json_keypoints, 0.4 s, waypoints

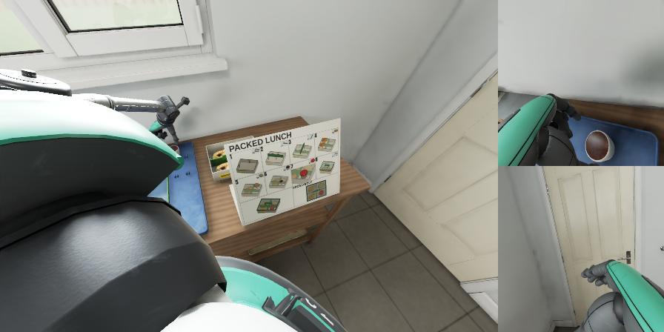R 472 -161 1376, 67 44 -60, 69 -65 30, 96, tips 15 -12 123, 21 106 124, 4 106 125, -13 107 122, -28 104 102. L 289 729 957, 0 0 -100, 24 -97 0, 47, tips 15 -4 125, 15 -89 125, 6 -44 74, -10 -40 66, -22 -39 59. Base. Head 40 48. Camera 65 51 1454, 50 43 -75, 64 -77 -1
{"right": {"points": [391.1, -213.7, 1448.0, 431.2, -123.1, 1358.8, 511.8, -199.0, 1393.4], "thumb": [14.9, -12.0, 123.1], "index": [21.1, 105.6, 124.2], "middle": [3.9, 106.3, 125.3], "ring": [-12.5, 106.7, 121.6], "little": [-28.1, 104.4, 102.2]}, "left": {"points": [289.0, 728.8, 1076.6, 297.1, 696.3, 956.6, 281.2, 761.5, 956.6], "thumb": [15.2, -4.3, 124.7], "index": [14.5, -89.0, 125.1], "middle": [6.2, -43.6, 74.2], "ring": [-10.0, -40.0, 66.1], "little": [-21.6, -39.3, 59.3]}, "base": [0.0, 0.0, 0.000], "head": [0.699, 0.838]}

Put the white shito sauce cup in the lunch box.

{"right": {"points": [391.2, -213.8, 1447.7, 431.5, -123.1, 1358.7, 512.0, -199.1, 1393.3]}, "left": {"points": [285.1, 733.1, 1075.3, 293.4, 701.1, 955.1, 277.4, 766.2, 955.4], "thumb": [16.1, -5.0, 124.7], "index": [14.6, -89.2, 125.1], "middle": [6.2, -43.7, 73.5], "ring": [-10.1, -40.1, 65.7], "little": [-21.5, -38.9, 59.7]}, "base": [-0.2, 0.2, 0.000]}
